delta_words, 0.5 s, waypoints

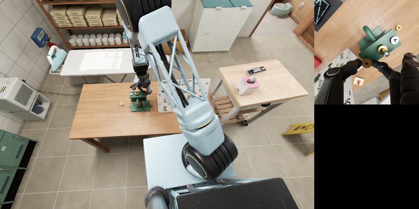R -101 842 594, 0 100 1, -79 0 62, 26, tips 0 -25 175, 30 110 169, 0 24 178, -30 115 164. Base. Camera 1880, 0 87 49, 100 0 0

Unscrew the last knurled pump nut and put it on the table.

R near 1 cw 39 open 8t500495500i500510493m500503500r500504497 B500500500
